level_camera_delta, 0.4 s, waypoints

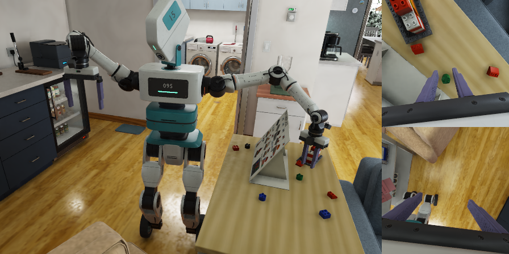R -441 418 1125, 0 100 0, -99 0 15, 128. L 618 734 1204, 0 100 0, 60 0 -80, 40. Base. Camera 812, 1 41 91, 100 -3 0

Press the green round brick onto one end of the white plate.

R500500500 L462532477499505501500 B500500500
